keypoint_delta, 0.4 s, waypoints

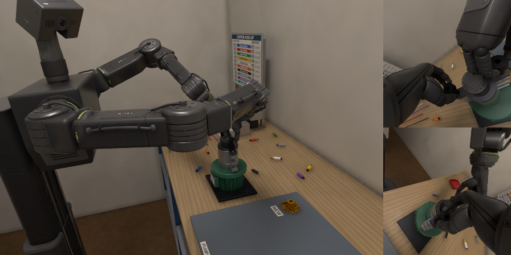R 106 379 802, 0 100 0, -49 0 87, 22, tips 16 22 104, 20 56 105, 5 56 105, -8 36 47, -18 35 43. L 82 380 907, 0 100 0, -91 0 -41, 22, tips 12 -23 104, 20 -58 105, 5 -57 105, -8 -36 47, -18 -35 43. Base. Camera 604, -3 37 93, 100 9 0

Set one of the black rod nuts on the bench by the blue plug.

R502499502467501487531501511t500496500i500505500m500505500r500499500l500500500 L501500499489500534507501467t500505500i500495500m500495500r500500500l500501501 B500500500
